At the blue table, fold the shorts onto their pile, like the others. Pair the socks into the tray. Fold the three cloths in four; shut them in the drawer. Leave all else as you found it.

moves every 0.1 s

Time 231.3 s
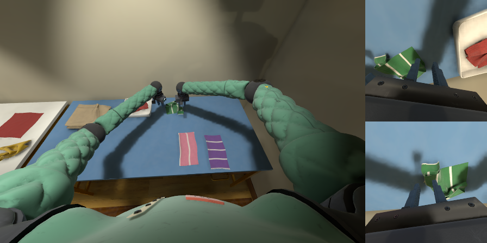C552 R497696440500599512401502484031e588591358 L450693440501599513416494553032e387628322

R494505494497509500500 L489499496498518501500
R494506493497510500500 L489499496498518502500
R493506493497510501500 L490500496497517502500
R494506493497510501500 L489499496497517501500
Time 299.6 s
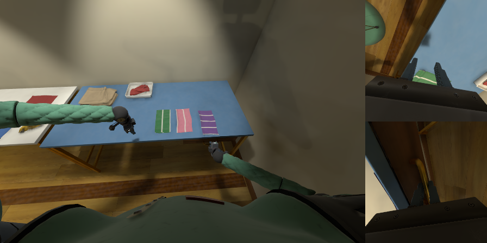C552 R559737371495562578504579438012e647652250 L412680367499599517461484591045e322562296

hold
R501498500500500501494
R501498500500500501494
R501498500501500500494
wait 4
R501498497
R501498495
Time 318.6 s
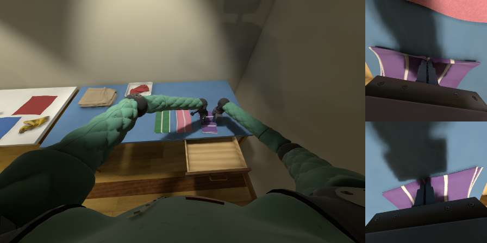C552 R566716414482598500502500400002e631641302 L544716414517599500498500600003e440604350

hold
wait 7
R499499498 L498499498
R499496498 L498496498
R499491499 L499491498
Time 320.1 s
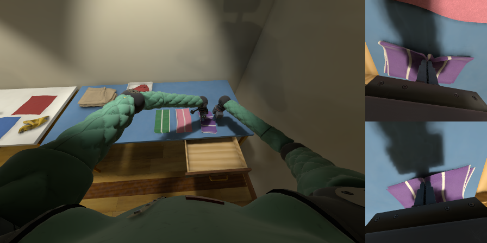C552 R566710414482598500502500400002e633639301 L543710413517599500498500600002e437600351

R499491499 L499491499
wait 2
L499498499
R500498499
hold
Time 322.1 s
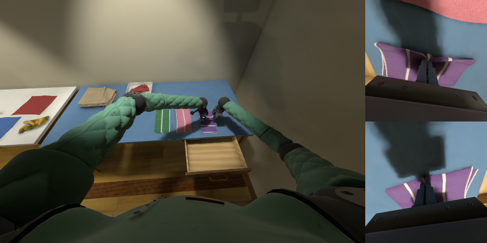C552 R566713414482598499502500400002e632640301 L543713413517599500498500600002e439602350

R499507499 L498508498
R499503499 L498507498
hold
hold
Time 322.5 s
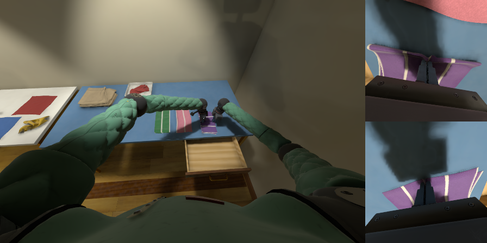C552 R566716414482598500502500400002e632641302 L543716413517599500498500600002e440604350

hold
L498501499
R499501499500500500510 L498501499500500500510
R499501499500500500506 L498501499500500500506
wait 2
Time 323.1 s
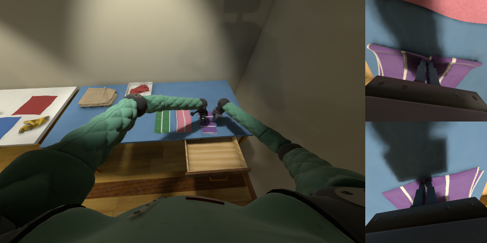C552 R566716414482598500502500400006e632641302 L543716414517599500498500600007e440604350

R499500499500500500507 L499501499501500500506
hold
L499501499500500500500
hold
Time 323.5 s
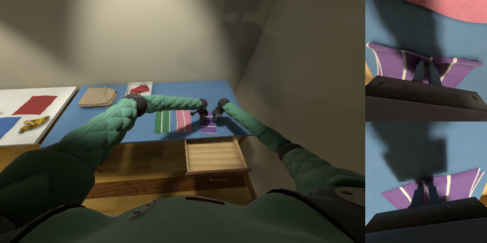C552 R566716414482598499502500400013e632641302 L544716414517599501498500600012e440604350

hold
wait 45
R499500499500500500506 L498501499500500500507
hold
hold
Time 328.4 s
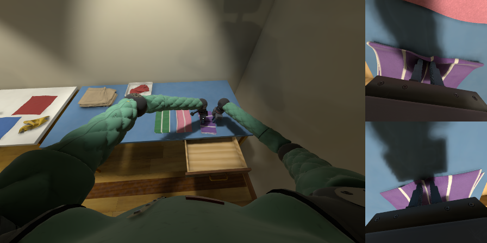C552 R566716414482598499502500400019e631641302 L543716414517599500498500600019e440604350

hold
R499500499500500499506 L499501499500500500507
hold
R499500499500500500507 L498501499500500500507
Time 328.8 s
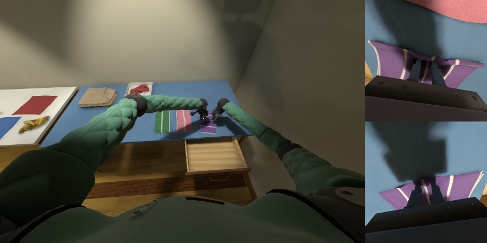C552 R566716414483599499502500400025e631641302 L543716414517599500498500600026e440604350

hold
R500500499500500500507 L498501499500500499506
hold
R499500499500500500506 L498501499500500500507
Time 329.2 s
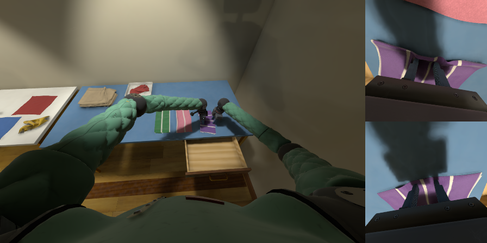C552 R566716414482598500502500400039e631641302 L543716414518598501498500600038e439604350

hold
hold
hold
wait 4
R499498499500500499500 L498498499500501499500
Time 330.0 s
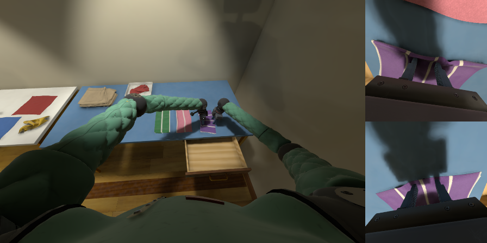C552 R566716414483598500502500400044e631641302 L543716414518598501498500600045e439604350

R499495499500501497503 L498495500500502497503e504503499
R498490500500503495500 L497490501499503495500
R496487500501503493511 L497486502500503493511
R494491500500502490500 L497490503500502490500
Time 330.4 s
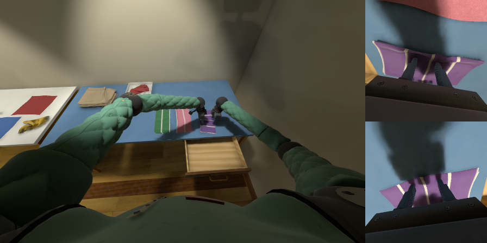C552 R565713414491600500499500400056e631640303 L542713414526597500502500600045e434603350

R493497500500501489500 L496496504500501489500
R494501501500501492500 L497502502500500493500
R498504500 L499504500500500497500
R501504499 L502502499
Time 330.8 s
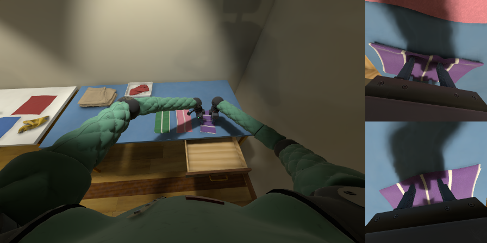C552 R565714415500600500497500400056e629640306 L543714415534594499502500600056e431607348

hold
hold
hold
hold
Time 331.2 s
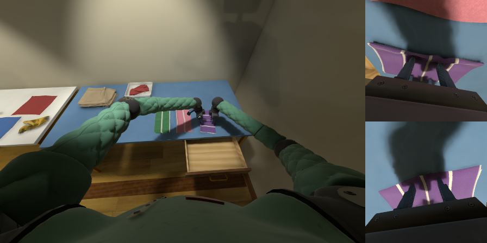C552 R564715415500600500497500400056e628640306 L542714415534594499502500600056e430607348

R498498499
R498498499
hold
hold
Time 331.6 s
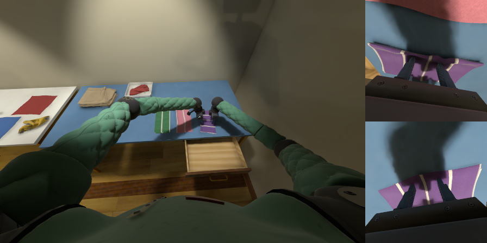C552 R564715415500600500498500400056e628640306 L542714415534594499502500600056e430607348

R499498499
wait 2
R499502499 L499501499
R499505499 L499503499
R499505499 L499504498
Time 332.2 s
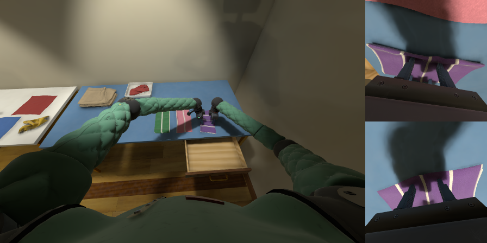C552 R564716415500600500498500400056e627640306 L542715416534594499502500600056e431608347

R499504499 L499504498
R499503499
hold
hold
